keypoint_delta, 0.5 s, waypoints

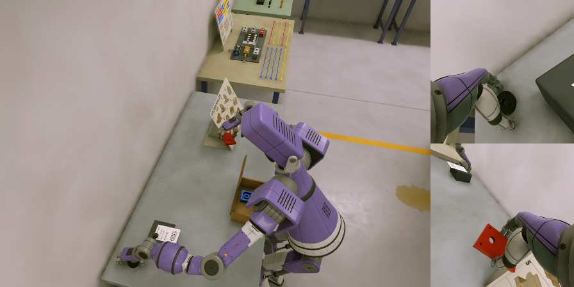R 99 1244 1299, -9 100 -2, -96 -9 -27, 58, tips 15 9 124, 21 82 125, 5 82 126, -12 78 121. L -355 1408 629, -1 100 -3, 97 0 -24, 77, tips 14 -1 124, 21 -93 126, 4 -93 125, -13 -93 121. Base. Camera 2202, 1 71 71, 100 -2 0

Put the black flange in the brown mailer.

R500499500486499496514502504t504541490i498475495m500484496r501496499 L501501500490499502508499497t501495500i500504500m500505500r500507500
